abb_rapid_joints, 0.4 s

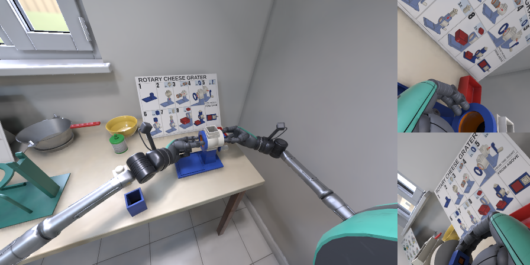R joints 7 47 3 89 139 -56 -2, 508 -280 125, 0 100 1, 100 0 3, 15, tips 15 28 125, 20 58 125, 8 58 124, -10 43 56, -22 42 51. L joints 55 24 -67 103 -149 29 -44, 507 -173 126, 0 -100 -1, -86 0 51, 51, tips 15 -12 124, 23 -79 125, 6 -79 125, -10 -40 67, -21 -39 60. Torso joints 210. Base. Camera 157 -31 471, 73 -30 -62, -34 -94 6
T_ROB_R: MoveAbsJ [7.0,47.1,3.5,89.4,139.3,-55.8,-2.3], vmax, fine, tool0;
T_ROB_R: g_MoveTo 15.2;
T_ROB_R: Set_thumb [15.1,27.5,124.7];
T_ROB_R: Set_index [20.5,57.9,124.7];
T_ROB_R: Set_middle [7.6,57.6,124.1];
T_ROB_R: Set_ring [-10.0,42.5,56.2];
T_ROB_R: Set_little [-21.6,42.0,51.2];
T_ROB_L: MoveAbsJ [54.8,23.8,-67.3,102.6,-149.2,29.1,-43.9], vmax, fine, tool0;
T_ROB_L: g_MoveTo 51.4;
T_ROB_L: Set_thumb [15.5,-12.4,124.1];
T_ROB_L: Set_index [23.4,-78.9,125.1];
T_ROB_L: Set_middle [6.2,-78.7,124.7];
T_ROB_L: Set_ring [-10.0,-40.3,66.6];
T_ROB_L: Set_little [-20.9,-39.1,59.8];
Set_torso [210.1];
Set_base [0.0,0.0,0.0];

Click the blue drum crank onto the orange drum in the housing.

T_ROB_R: MoveAbsJ [7.0,46.7,2.9,90.2,138.9,-55.4,-2.1], vmax, fine, tool0;
T_ROB_R: g_MoveTo 0.3;
T_ROB_R: Set_thumb [18.6,58.9,112.7];
T_ROB_R: Set_index [21.6,44.1,119.7];
T_ROB_R: Set_middle [5.0,44.4,118.9];
T_ROB_R: Set_ring [-10.1,42.7,56.0];
T_ROB_R: Set_little [-21.4,41.5,50.9];
T_ROB_L: MoveAbsJ [54.8,22.5,-67.6,101.9,-149.6,29.0,-44.0], vmax, fine, tool0;
T_ROB_L: g_MoveTo 50.8;
T_ROB_L: Set_thumb [14.4,-18.3,124.1];
T_ROB_L: Set_index [24.4,-83.6,125.4];
T_ROB_L: Set_middle [6.2,-84.7,126.7];
T_ROB_L: Set_ring [-10.0,-40.3,66.7];
T_ROB_L: Set_little [-21.4,-38.4,59.3];
Set_base [0.0,0.1,0.0];
